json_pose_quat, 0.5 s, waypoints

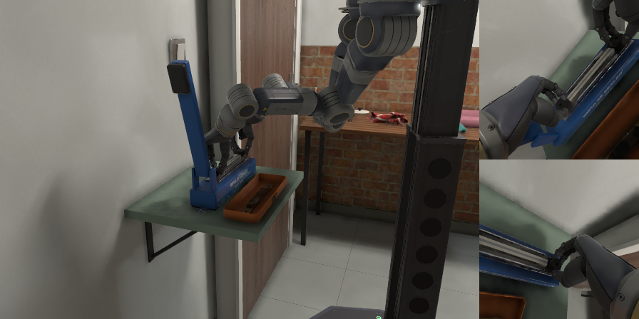R 439 -91 88, 0 0 -100, 90 -44 0, 17, tips 13 30 124, 26 63 126, 7 60 125, -10 42 56, -22 42 51. L 488 102 88, 0 0 -100, -84 55 0, 14, tips 19 -32 124, 27 -61 125, 4 -61 125, -10 -43 56, -22 -42 51. Base. Camera 275 1174 477, 13 -94 -31, -99 -13 -1
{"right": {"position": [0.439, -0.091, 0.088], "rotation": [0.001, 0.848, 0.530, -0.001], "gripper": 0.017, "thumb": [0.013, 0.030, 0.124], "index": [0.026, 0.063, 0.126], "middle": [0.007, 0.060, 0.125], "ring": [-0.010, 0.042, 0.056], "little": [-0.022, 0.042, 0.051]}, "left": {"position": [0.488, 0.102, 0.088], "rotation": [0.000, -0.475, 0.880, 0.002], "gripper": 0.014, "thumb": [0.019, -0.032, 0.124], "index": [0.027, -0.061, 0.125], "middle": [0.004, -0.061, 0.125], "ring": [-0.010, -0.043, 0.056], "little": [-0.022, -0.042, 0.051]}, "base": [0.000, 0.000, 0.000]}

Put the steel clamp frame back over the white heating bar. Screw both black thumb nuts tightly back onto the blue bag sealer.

{"right": {"position": [0.437, -0.091, 0.088], "rotation": [-0.001, 0.859, 0.513, 0.001], "gripper": 0.002, "thumb": [0.026, 0.065, 0.107], "index": [0.020, 0.039, 0.116], "middle": [0.006, 0.045, 0.118], "ring": [-0.010, 0.043, 0.055], "little": [-0.021, 0.042, 0.051]}, "left": {"position": [0.486, 0.098, 0.088], "rotation": [-0.002, -0.451, 0.892, -0.001], "gripper": 0.001, "thumb": [0.013, -0.069, 0.105], "index": [0.020, -0.041, 0.116], "middle": [0.005, -0.041, 0.114], "little": [-0.021, -0.041, 0.052]}, "base": [0.000, 0.000, 0.001]}
